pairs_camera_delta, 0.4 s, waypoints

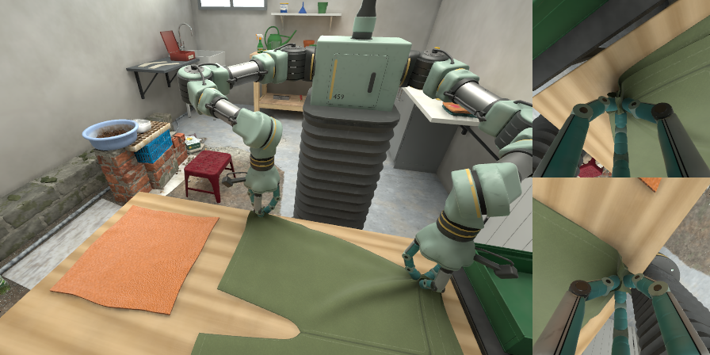R -12 92 686, -1 82 57, 24 -55 80, 5, tips 0 -10 145, 9 5 147, -9 4 146. L 340 219 525, -1 83 56, -24 55 -80, 6, tips 0 10 145, 9 -6 145, -11 -7 145. Base. Camera 1358, 1 -82 -57

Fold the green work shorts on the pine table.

R: position x=+13 y=-45 z=+19 rotation rx=+0.2 ry=+0.0 rz=-0.1 grip=+34 thumb thumb_x=+0 thumb_y=+30 thumb_z=-21 index index_x=-37 index_y=-21 index_z=-36 middle middle_x=+36 middle_y=-19 middle_z=-36 | L: position x=+9 y=-38 z=+32 rotation rx=+0.3 ry=+0.0 rz=+0.0 grip=+27 thumb thumb_x=+0 thumb_y=-29 thumb_z=-21 index index_x=-34 index_y=+20 index_z=-33 middle middle_x=+34 middle_y=+20 middle_z=-32 | base forward=+0 left=+0 turn_left=+0.0
